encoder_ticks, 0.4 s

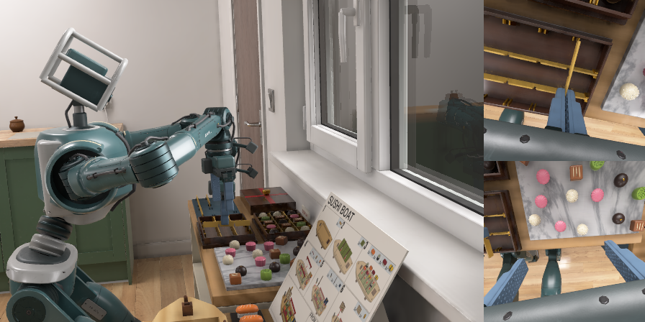R joints 110 56 -90 115 106 -100 51, 391 -228 164, 1 -1 -100, 17 -99 1, 110. L joints 98 6 -96 88 101 -86 82, 410 -51 64, -5 0 -100, 1 -100 0, 2. Torso joints 274. Base. Camera 249 -1777 544, 12 98 -18, 99 -13 -5
3299,2683,1025,3360,3259,909,2632,110,3169,2118,959,3055,3202,1072,2978,2,274,0,0,2048

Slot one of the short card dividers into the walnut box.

3298,2683,1025,3360,3259,910,2632,110,3164,2120,956,3057,3196,1076,2976,0,274,0,0,2048
